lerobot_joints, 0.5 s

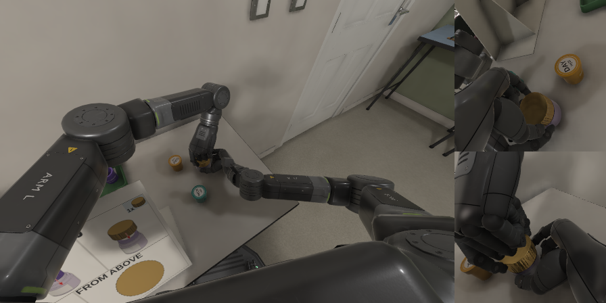R joints 37 39 -76 117 -17 -50 141, 441 -12 27, 32 79 -53, 93 -38 0, 33, tips 15 12 124, 16 77 125, 6 45 63, -10 43 56, -22 42 51. L joints 86 -6 -102 52 107 -112 -156, 441 -1 64, -1 0 -100, 82 -58 0, 34, tips 14 -12 124, 14 -77 125, 6 -45 62, -10 -42 56, -22 -42 51. Torso joints 286. Base. Camera 89 -17 567, 58 -13 -81, -21 -98 1
{"right_j1.pos": 36.5, "right_j2.pos": 39.4, "right_j3.pos": -75.8, "right_j4.pos": 116.6, "right_j5.pos": -17.2, "right_j6.pos": -50.0, "right_j7.pos": 140.6, "right_grip.pos": 35, "right_thumb_x.pos": 15.5, "right_thumb_y.pos": 12.3, "right_thumb_z.pos": 124.5, "right_index_x.pos": 15.7, "right_index_y.pos": 76.9, "right_index_z.pos": 125.3, "right_middle_x.pos": 6.3, "right_middle_y.pos": 44.7, "right_middle_z.pos": 63.0, "right_ring_x.pos": -10.1, "right_ring_y.pos": 43.2, "right_ring_z.pos": 56.1, "right_little_x.pos": -22.1, "right_little_y.pos": 42.2, "right_little_z.pos": 50.7, "left_j1.pos": 86.2, "left_j2.pos": -6.2, "left_j3.pos": -101.6, "left_j4.pos": 51.5, "left_j5.pos": 106.6, "left_j6.pos": -111.7, "left_j7.pos": -156.0, "left_grip.pos": 35, "left_thumb_x.pos": 13.8, "left_thumb_y.pos": -12.4, "left_thumb_z.pos": 124.3, "left_index_x.pos": 14.3, "left_index_y.pos": -77.3, "left_index_z.pos": 125.1, "left_middle_x.pos": 6.0, "left_middle_y.pos": -45.3, "left_middle_z.pos": 62.5, "left_ring_x.pos": -10.4, "left_ring_y.pos": -42.4, "left_ring_z.pos": 56.1, "left_little_x.pos": -22.0, "left_little_y.pos": -42.1, "left_little_z.pos": 51.0, "t1.pos": 285.6, "forward.pos": 0.0, "left.pos": 0.0, "turn_left.pos": 0.0}

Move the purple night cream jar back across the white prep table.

{"right_j1.pos": 36.6, "right_j2.pos": 39.3, "right_j3.pos": -75.8, "right_j4.pos": 116.6, "right_j5.pos": -17.2, "right_j6.pos": -50.0, "right_j7.pos": 140.5, "right_grip.pos": 19, "right_thumb_x.pos": 19.1, "right_thumb_y.pos": 45.5, "right_thumb_z.pos": 117.3, "right_index_x.pos": 19.5, "right_index_y.pos": 43.4, "right_index_z.pos": 115.1, "right_middle_x.pos": 6.3, "right_middle_y.pos": 44.7, "right_middle_z.pos": 62.9, "right_ring_x.pos": -10.3, "right_ring_y.pos": 42.6, "right_ring_z.pos": 55.9, "right_little_x.pos": -21.6, "right_little_y.pos": 41.8, "right_little_z.pos": 51.0, "left_j1.pos": 86.0, "left_j2.pos": -6.0, "left_j3.pos": -101.2, "left_j4.pos": 51.1, "left_j5.pos": 106.8, "left_j6.pos": -111.6, "left_j7.pos": -154.5, "left_grip.pos": 40, "left_thumb_x.pos": 13.9, "left_thumb_y.pos": -9.1, "left_thumb_z.pos": 124.3, "left_index_x.pos": 13.9, "left_index_y.pos": -80.1, "left_index_z.pos": 125.3, "left_middle_x.pos": 6.0, "left_middle_y.pos": -44.4, "left_middle_z.pos": 63.1, "left_ring_x.pos": -10.6, "left_ring_y.pos": -42.6, "left_ring_z.pos": 56.0, "left_little_x.pos": -21.5, "left_little_y.pos": -42.1, "left_little_z.pos": 50.8, "t1.pos": 285.7, "forward.pos": 0.0, "left.pos": 0.0, "turn_left.pos": 0.0}
